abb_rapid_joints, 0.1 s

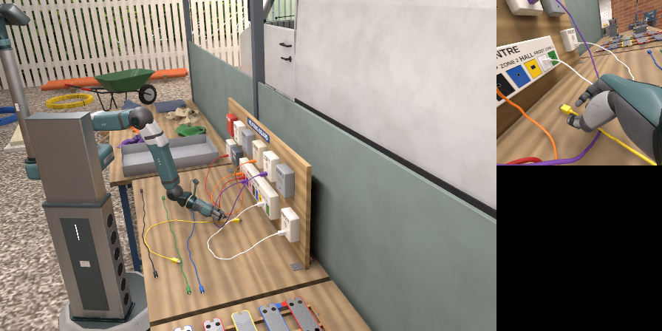R joints 104 72 95 -51 68, -69 -650 41, 39 -74 -55, -89 -46 0, 14, tips 15 26 124, 15 67 125, 7 44 74. Torso joints 707. Base. Camera -1619 -940 964, 91 10 -40, 9 -100 -4
MoveAbsJ [104.4,72.2,94.8,-51.3,68.3], vmax, fine, tool0;
g_MoveTo 13.7;
Set_thumb [14.9,26.3,124.3];
Set_index [15.3,66.6,125.1];
Set_middle [6.5,43.5,73.9];
Set_torso [707.5];
Set_base [0.0,0.0,0.0];

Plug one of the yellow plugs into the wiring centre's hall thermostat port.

MoveAbsJ [104.1,73.0,92.4,-49.7,68.4], vmax, fine, tool0;
g_MoveTo 14.2;
Set_thumb [14.8,25.9,124.1];
Set_index [15.0,67.0,125.1];
Set_middle [6.4,43.6,73.9];
